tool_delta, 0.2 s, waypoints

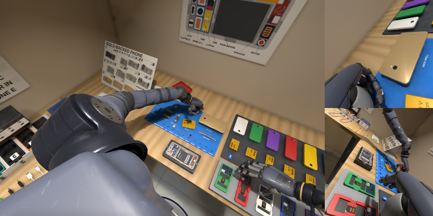R 361 626 128, -19 97 18, -70 -26 67, 96, tips 15 -12 123, 21 106 124, 4 106 125, -13 107 122, -28 104 102. L 205 708 526, 6 99 -11, -93 2 -38, 1, tips 17 -34 106, 18 -57 108, 7 -43 70, -10 -41 62, -21 -40 56. Base. Head 51 51. Camera 716, 0 78 63, 100 0 0

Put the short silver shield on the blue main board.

R500500500t500500500 L502501488500500500499t500497499i500502499m500500500r500500500l500500500 B500500500 E499500
